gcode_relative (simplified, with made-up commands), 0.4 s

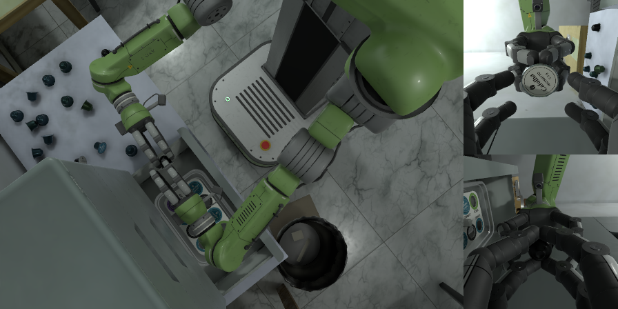R 454 15 220, 8 100 0, -1 0 100, 0, tips 19 -7 147, 18 5 147, -18 6 147, -18 -6 147. L 474 36 218, -2 -100 0, 5 0 -100, 53, tips 19 34 146, 18 -35 146, -18 -35 146, -18 35 147. Base. Camera 371 177 1230, -5 -6 -100, -78 63 0

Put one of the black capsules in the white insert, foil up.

T2 G91 G1 X0.3 Y-4.1 Z0.3 A0.0 B0.0 C0.0 S21.6
T2 M100 (thumb) 0.0 -16.1 0.1
T2 M100 (index) 0.0 15.6 0.1
T2 M100 (middle) 0.0 15.4 0.1
T2 M100 (ring) 0.0 -15.3 0.1
